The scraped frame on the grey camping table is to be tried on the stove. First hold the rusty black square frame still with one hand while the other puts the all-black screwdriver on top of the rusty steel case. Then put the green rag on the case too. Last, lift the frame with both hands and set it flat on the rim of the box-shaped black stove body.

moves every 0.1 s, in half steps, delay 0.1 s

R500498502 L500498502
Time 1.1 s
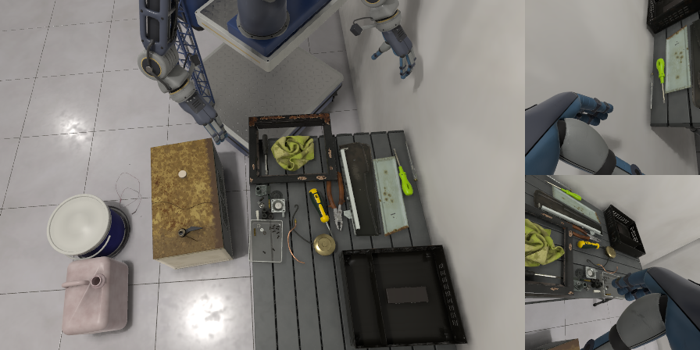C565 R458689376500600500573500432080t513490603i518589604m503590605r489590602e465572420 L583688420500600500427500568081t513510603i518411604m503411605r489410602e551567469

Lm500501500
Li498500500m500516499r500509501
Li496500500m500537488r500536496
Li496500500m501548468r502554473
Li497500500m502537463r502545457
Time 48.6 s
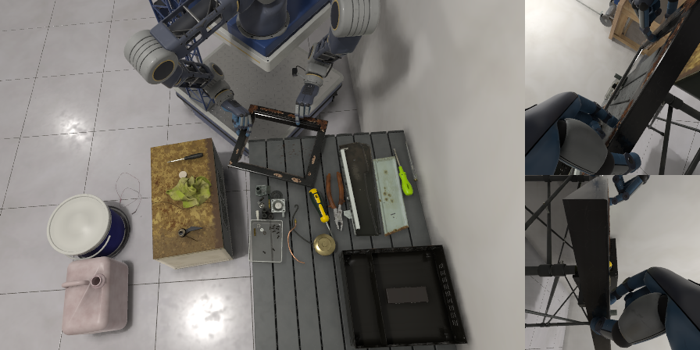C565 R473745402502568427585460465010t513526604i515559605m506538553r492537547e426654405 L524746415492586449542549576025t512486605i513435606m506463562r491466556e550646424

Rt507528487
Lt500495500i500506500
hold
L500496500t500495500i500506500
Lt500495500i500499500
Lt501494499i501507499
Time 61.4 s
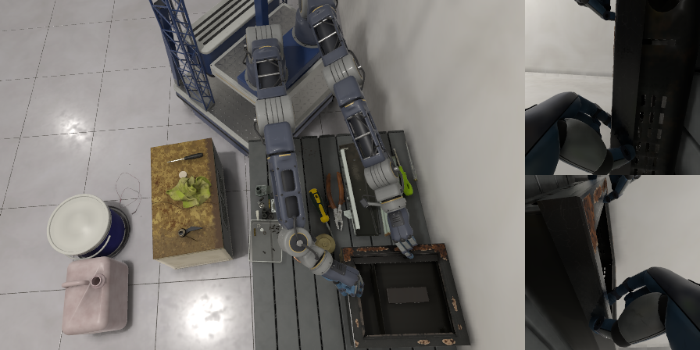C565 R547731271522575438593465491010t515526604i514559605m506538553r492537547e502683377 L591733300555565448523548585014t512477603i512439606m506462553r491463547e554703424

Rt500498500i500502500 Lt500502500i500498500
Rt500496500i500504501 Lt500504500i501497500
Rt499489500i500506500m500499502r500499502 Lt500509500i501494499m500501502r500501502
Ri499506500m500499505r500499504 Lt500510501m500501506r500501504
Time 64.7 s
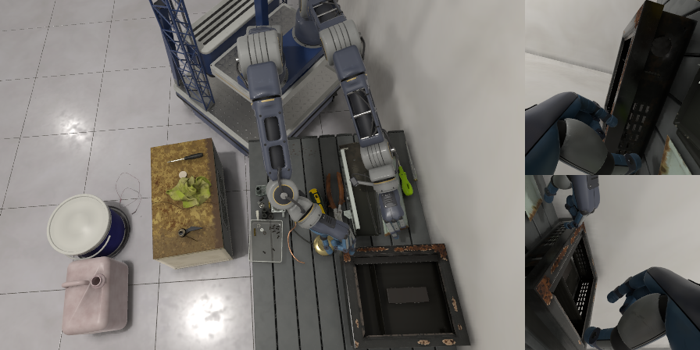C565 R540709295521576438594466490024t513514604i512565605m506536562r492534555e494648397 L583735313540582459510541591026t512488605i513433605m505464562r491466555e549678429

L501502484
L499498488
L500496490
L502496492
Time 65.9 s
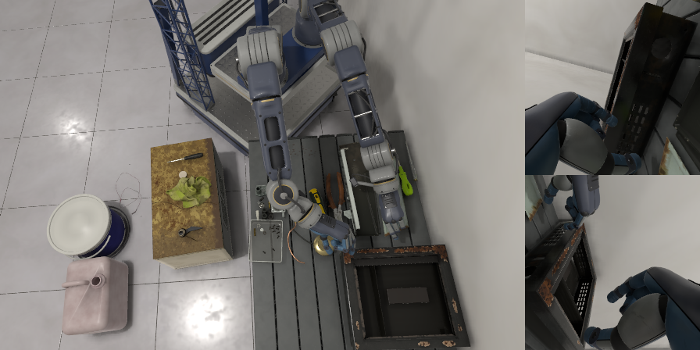C565 R540709295521576438594466490024t513514604i512565605m506536562r492534555e494648397 L583731317539582458510541590026t512487605i513433605m505464562r491466555e547668432

L497434568
L497432566
L499436560
L500448548
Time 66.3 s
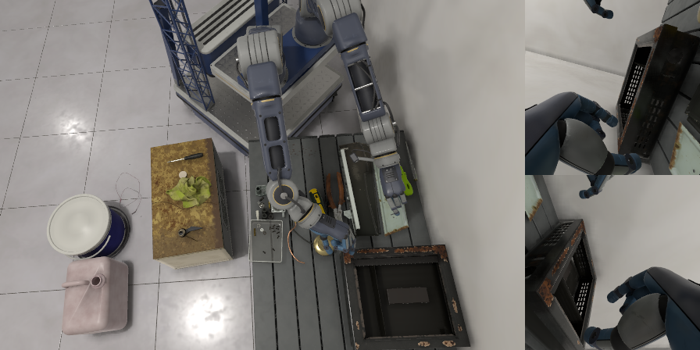C565 R540709295521576438594466490024t513514604i512565605m506536562r492534555e494648397 L583718331539582458510542590026t512487605i513434605m505464562r491466555e544651443

L498462534
L499480518
hold
L500498502
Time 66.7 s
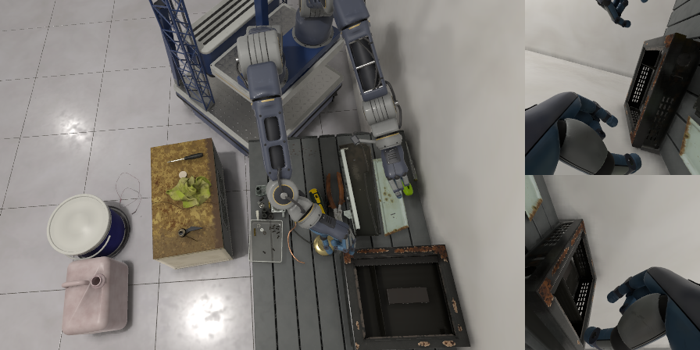C565 R540709295521576438594466490024t513514604i512565605m506536562r492534555e494648397 L583712337539582458510541591026t512487605i513434605m505464562r491466555e544646448

hold
hold
hold
hold
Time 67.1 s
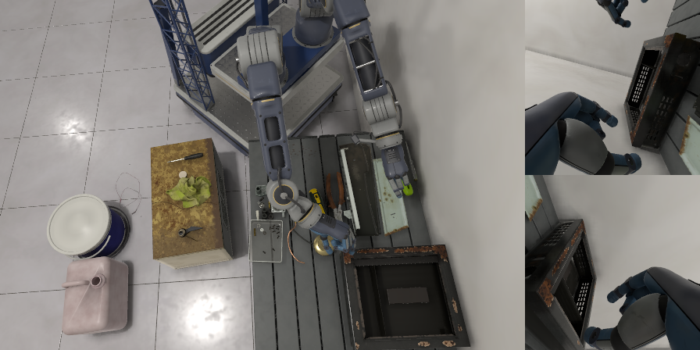C565 R540709295521576438594466490024t513514604i512565605m506536562r492534555e494648397 L583712337539582459510541591026t512487605i513434605m505464562r491466555e544646448

hold
hold
hold
hold
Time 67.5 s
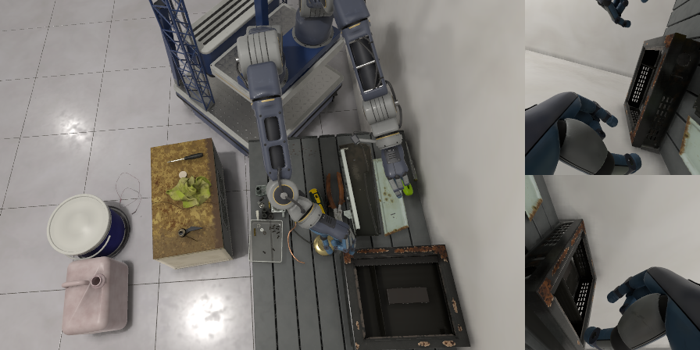C565 R540709295521576438594466490024t513514604i512565605m506536562r492534555e494648397 L583712337539582459510541591026t512487605i513434605m505464562r491466555e544646448

done
